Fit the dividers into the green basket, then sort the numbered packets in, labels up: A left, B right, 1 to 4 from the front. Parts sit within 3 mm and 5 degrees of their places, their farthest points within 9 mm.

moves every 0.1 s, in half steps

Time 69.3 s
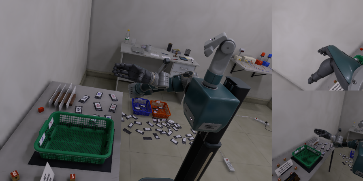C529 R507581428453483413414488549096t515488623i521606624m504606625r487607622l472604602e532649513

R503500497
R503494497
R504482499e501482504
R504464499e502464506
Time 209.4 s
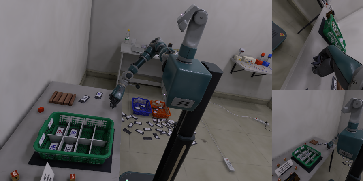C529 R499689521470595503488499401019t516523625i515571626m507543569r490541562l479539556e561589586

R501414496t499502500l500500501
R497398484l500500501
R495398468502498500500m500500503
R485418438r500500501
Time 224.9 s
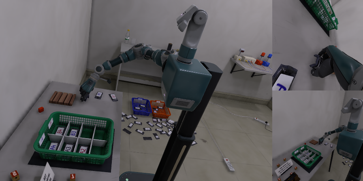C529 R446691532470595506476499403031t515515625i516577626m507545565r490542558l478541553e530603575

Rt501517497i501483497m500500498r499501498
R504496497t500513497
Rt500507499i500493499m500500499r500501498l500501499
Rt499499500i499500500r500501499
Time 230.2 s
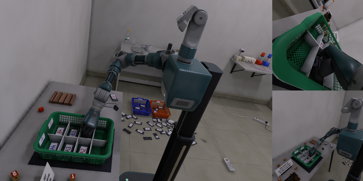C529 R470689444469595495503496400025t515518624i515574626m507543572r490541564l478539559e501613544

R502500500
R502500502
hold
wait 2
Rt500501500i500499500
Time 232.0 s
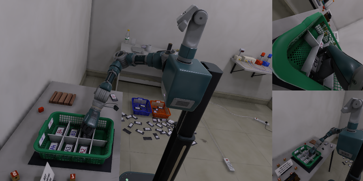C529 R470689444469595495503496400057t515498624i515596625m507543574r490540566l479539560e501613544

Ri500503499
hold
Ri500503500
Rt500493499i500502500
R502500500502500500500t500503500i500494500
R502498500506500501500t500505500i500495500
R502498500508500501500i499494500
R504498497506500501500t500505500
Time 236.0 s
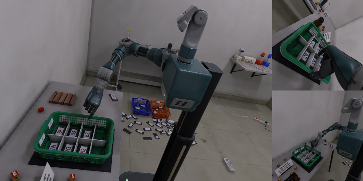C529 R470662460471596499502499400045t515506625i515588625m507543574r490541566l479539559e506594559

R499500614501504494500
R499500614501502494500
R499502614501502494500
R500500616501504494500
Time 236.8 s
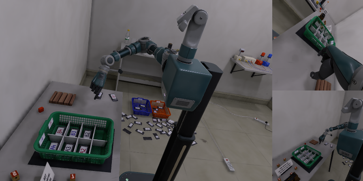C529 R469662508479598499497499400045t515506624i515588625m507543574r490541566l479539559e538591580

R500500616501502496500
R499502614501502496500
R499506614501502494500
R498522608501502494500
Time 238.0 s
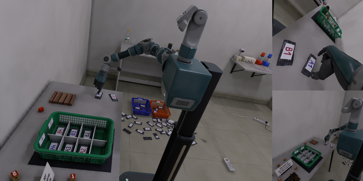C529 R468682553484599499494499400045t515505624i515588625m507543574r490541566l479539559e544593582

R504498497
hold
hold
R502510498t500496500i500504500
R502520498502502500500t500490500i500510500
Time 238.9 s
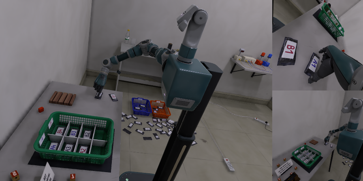C529 R468688553484599501493499400071t515488623i515605624m507543574r490541566l479539559e542595581

R502520498
R504518499
R504510499
R502504498
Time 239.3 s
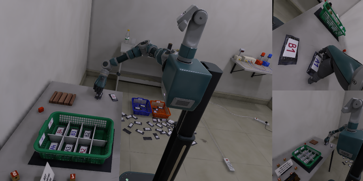C529 R468692553484599501493499400071t515488623i515604624m507543574r490541566l479539559e540597581

hold
R502498498
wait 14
Rt500507502i500498501
Rt500512501i500492501
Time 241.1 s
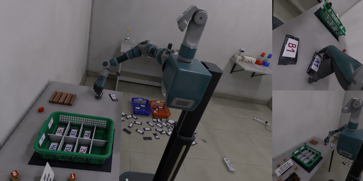C529 R468692553484599501493500400067t515491624i515603625m507543574r490541566l479539559e540597581

Rt500515501i500488501
Rt500511500i500487500
Rt500502501i500497501
Rt500502502i500498502m500500498r500500498l500500498
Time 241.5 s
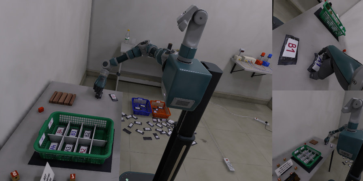C529 R468692553484599501493499400052t515501625i515593626m507543574r490541566l479539559e540597581

Rt500505501i500496501m500500497r500500497
Rt501512500i501488500m500500497l500500497
Rt501511499i501488499m500500497r499500497
Rt501509499m500500497r499500497l500500498
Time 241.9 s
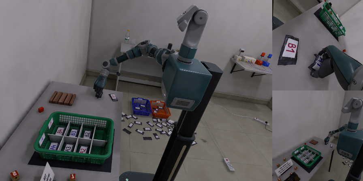C529 R468692553484599500493499400038t515510625i515583626m507543570r490541562l479539556e540597581

R502498500t500509499i501492499m500500497l500501498
Rt500513498i501488498m500500497r500501497l501501498
R502496498t500514498i501485498m500500497l501501498
Rt500514498i500486498r500501498l500501498
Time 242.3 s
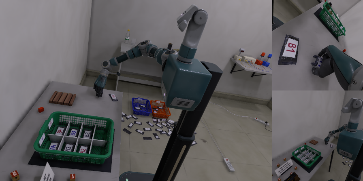C529 R468691553484599501493500400019t516523623i516571624m507544566r490541559l479541553e540597581

R502494498t500508499i500492499m500501498r500501498l500501498
Rt500504500i500497500m500501498r500501498
R502496498t499501500
R502496498t499500500i499500500m500500501r500500501l500500501
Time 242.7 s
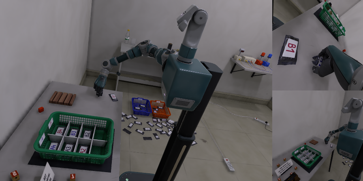C529 R468691553484599501493500400016t515526624i516568625m507545564r490542557l478542552e541597581

Rt499500500i499500500m500499503r500500502l500499502
Rm500499504r500499503l501499503
Rt500500501m500499504r500499503l501499503
Rt500499500i500499500m500500504r500499503
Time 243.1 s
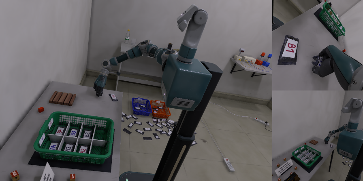C529 R468691553484599501493500400018t515524624i515570625m507543568r490541561l479540555e541597581

Ri500499500r500499503l500499502
Ri500499500m500500503l500499502
Ri500499500r500500502
Rt500501500m499500502
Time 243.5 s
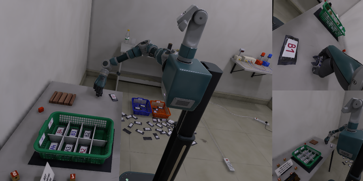C529 R468691553484599501493500400020t515522624i515572625m507543570r490540563l479539557e541597581

Rl500500501
R504496497m500500502r500500501
R504482497
R502462498
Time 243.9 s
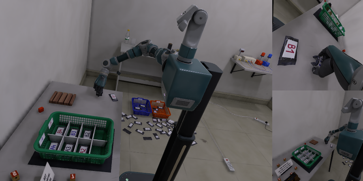C529 R468689553484599501493500400021t515522624i515572626m507543571r490541564l478539558e541596581

R500438498
R501420496
R502404487
R504398475m500501502
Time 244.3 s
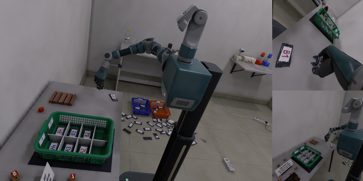C529 R468672551484599500494499400021t515522624i515572626m507543571r490541565l478539558e547592583

R509414446502500498500
R514438416
R516468394502498500500
R517486387e481496497
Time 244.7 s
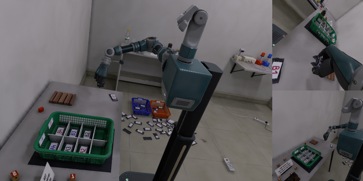C529 R471661534485599502494501400022t515521624i515573626m507543571r490541565l478539558e550589584

R519498385500496498500e466498492
R519498385
R521500385502498500500
R521498385502498500500
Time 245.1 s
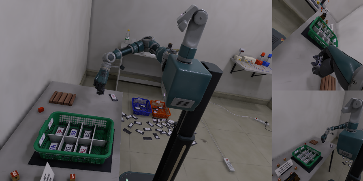C529 R474661511486599503496502400022t515521624i515573626m507543571r490541565l478539558e542589582

R521498385
R519498385500498500500e434502471
R521500387500498500500e429502464
R519498387500498500500e426504458
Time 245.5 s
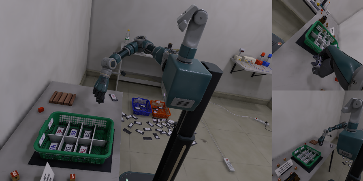C529 R478661488487599503498503400022t515521624i515573626m507543571r490541565l478539558e528590576

R521498387500498498500e422508448
R519498387502498498500e419506441
R519500387502498500500e419508433
R519500385e423508428
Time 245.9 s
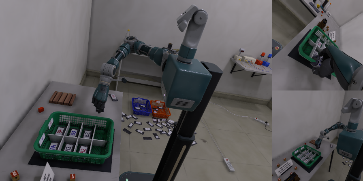C529 R481661465488599504500504400022t515521624i515573626m507543571r490541565l478539558e511591564

R521500385500498500500e425508418
R519500387
R519500387500498500500
R519500387502498500500
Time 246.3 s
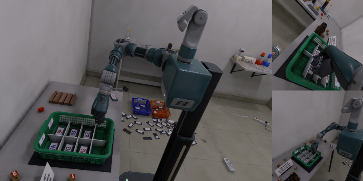C529 R485662442489599504501505400022t515521624i515573626m507543571r490541565l478539558e496594545

R519498385502498500500
R519502387500498500500e457510394
R517520398500498500500
R514540414500498500500
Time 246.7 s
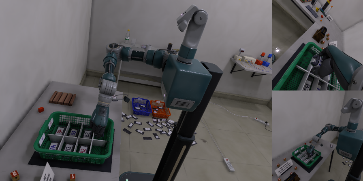C529 R488664420490599506503506400022t515521624i515573626m507543571r490541565l478539558e487597523

R511562445500498500500
R508576474
R505578493
R504568499
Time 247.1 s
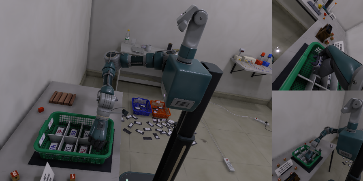C529 R489679415490599506503506400022t515521624i515573626m507543571r490541565l478539558e488607515

R502554500
R502542498
R502536498
R502532500e503512495
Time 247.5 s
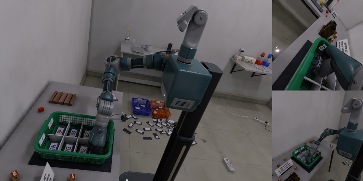C529 R489687415490599505503506400022t515521624i515573626m507543571r490541565l478539558e489613514

R504522499
hold
hold
hold
Rt500501500i500499500m500500501
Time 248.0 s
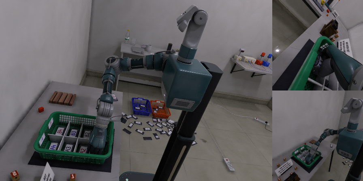C529 R489690415490599505503506400022t515521624i515573626m507543571r490541565l478539558e489614514

Rt500501500i500499500m500500501
Rt500499500i500501500m500500501
Rt500498500i500501500m500501500
Rt500498500i500502500m500501500
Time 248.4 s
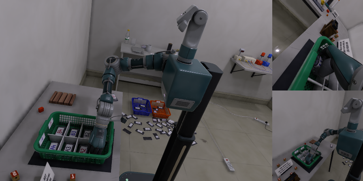C529 R489690415490599505503506400025t515519624i515575626m507544572r490541565l478539558e489614514

Rt500498500i500502500m499500500
Rt500493500i500507500m500499501
Rt500486500i500513499m500499502r500500501l500500501
Rt501479499i501519498m500500502
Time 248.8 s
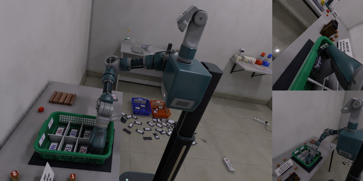C529 R489690415490599505503506400034t515513625i515581626m506543572r490541565l478539558e489614514

Rt500481498i501517498r500500501
Rt500488498i501512498l501500501
Rt500494499i500505499
Rt500495499
Ri500504500
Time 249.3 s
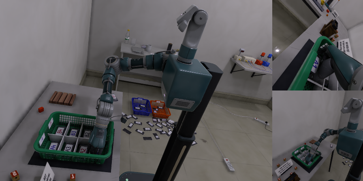C529 R489690415490599505503506400057t515498624i515595625m506544574r490541566l479539560e489614514

Rt500496499
hold
Ri500503499
R502490500t500497499
R502468500i500502499
R500438498t500498500
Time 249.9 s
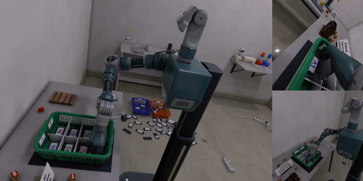C529 R489686415489599505503506400059t515497624i515597625m506544574r490541566l479539560e489613514

R500414498t499500500i500499500
R502404510t500502501i500497501
R503404530500498500500t500504501i500497501
R504422560500494500500e503438566
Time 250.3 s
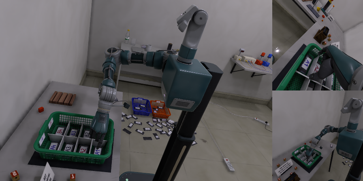C529 R489667419489599505504505400055t515499625i515594625m506544574r490541566l479539560e487602519

R507454588500492500500t500502500i500499500
R508482606500490500500
R509498612498490498500
R507500612498490500500
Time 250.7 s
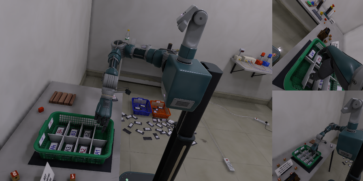C529 R490663441489599502511503401053t515500624i515594625m506544574r490541566l479539560e493595539

R507500610500490500500
R509500608500490500500
R509500608500490500500e577482592
R509498610500490500500e584480587
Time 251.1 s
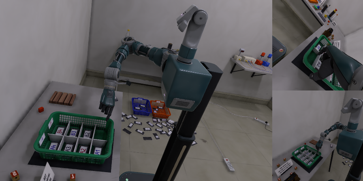C529 R491663461488599501517503401053t515500624i515594625m506544574r490541566l479539560e508592560

R507498610500490500500
R507500610498490500500
R507500610498488500500
R507500610500488500500
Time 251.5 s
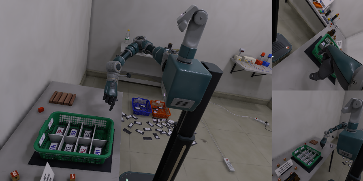C529 R492662487487599498525501403053t515500624i515594625m506544574r490541566l479539560e527590575

R507500610500490500500
R505500611500490500500
R505500611500490500500
R507500610500488500500
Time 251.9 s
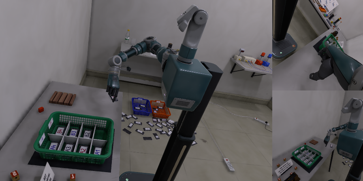C529 R493662510487599496531500405053t515500624i515594625m506544574r490541566l479539560e546589583

R507500610500488500500
R507500610500490500500
R505502611500490500500
R507514608500490500500
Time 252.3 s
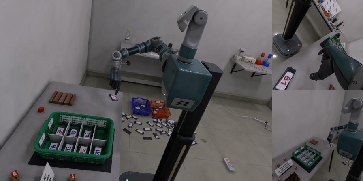C529 R495663534487599494538500408053t515500624i515594625m506544574r490541566l479539560e558588586

R505534601500492500500
R507554586500494500500
R505570566500496500500
R506572546
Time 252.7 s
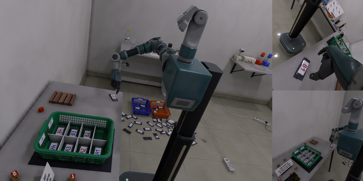C529 R495675550487599493541499409053t515500624i515594625m506544574r490541566l479539560e559588586

R503560528
R503538516
R503516506
hold
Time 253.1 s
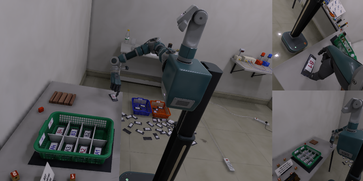C529 R495682554487599493542499409053t515500624i515594625m506544574r490541566l479539560e556590585

hold
R502498498
R502500498t500498500i500502500
R502510498t500492500i500508500
R502520498500498500500t500488498i500512498
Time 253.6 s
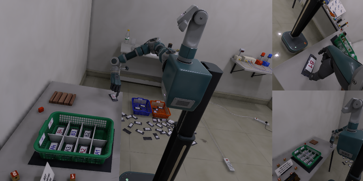C529 R495682554486599493541499409059t515497625i515597626m506544574r490541566l479539560e555590585

R500524498t500491498i500508498
R500524500
R502524500t500498500
R504524499500500502500
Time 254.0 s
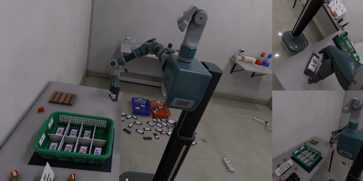C529 R495688554487599493542499409070t515488623i515602625m506544574r490541566l479539560e552592584

R504522497
R502520498
R502512498
R502504498500500500500
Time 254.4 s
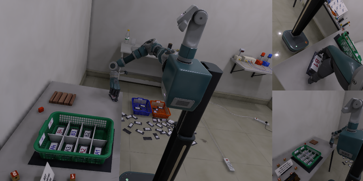C529 R495692554486599493542500409070t515488623i515602625m506544574r490541566l479539560e551593584

hold
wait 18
Rt500507501i500498500
Rt500513501i500492500
Rt500515501i500490500
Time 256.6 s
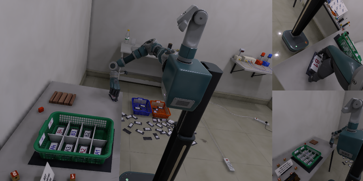C529 R495692554486599493542499409062t515494624i515598626m506544574r490541566l479539560e551593584

Rt500502501i500495500
Rt500504501i500500501l500500499
Rt500504501i500500502m500500498r500500498l500500498
Rt500509500i500496501m500500497r500500497l500500497
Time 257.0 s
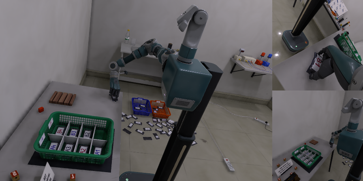C529 R495692554486599493542499409055t515500625i515595626m506544573r490540565l479539559e551593584

Rt500506500i500494501m500500497
Ri500494500m500500497r500501498l500501498
R502498498t500504500i500496500r500501498
Rt500505500i500495500m500500498r500501498l500501498
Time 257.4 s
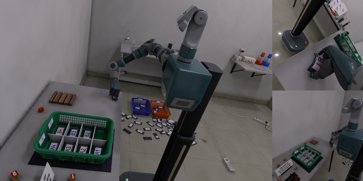C529 R495692554486599493542500409047t515505625i515590627m506544569r490541562l479540556e551593584

R502496498t500507500i500494500m500500498r499500498
Rt501508500i501493500m500500498r499500498l500500498
R502494498t501509500i501492500m500500498r500501498
Rt501510499i501491499m500501498r500501498l500500498
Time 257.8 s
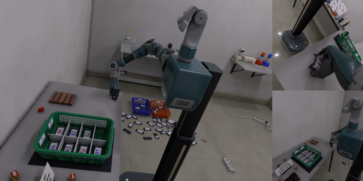C529 R495691554486599493542499409037t516512625i516583627m506544567r490541560l478540554e551593584

R502496500t500511499i500490499m500501498r500501498
R502496500t500513498i500487498m500501498l500501498
Rt500515498i501486497m500500498r500501498
Rt499511499i500490498
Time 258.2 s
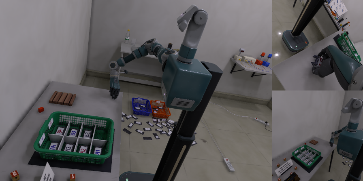C529 R495691554486599493542499409019t516524624i516572625m506545564r490543557l478541552e551593584

R504498497t499505500i500495499m500500499
Rt499501500i499499500
Rt499500500i499500500m500499502r500499501l501500501
Rt500499500m500499503r500499503l501499502
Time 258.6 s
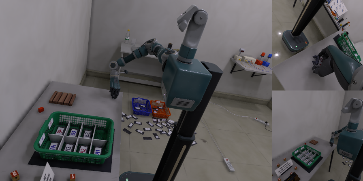C529 R495691554486599493542499409018t515525624i515572625m506545563r490543557l478541551e551593584

Ri500501500m500499504r500499504l501499503
Rm500500504r500499503l500499503
Rm500500504r500499503l500499503
Rt499501500m500500504
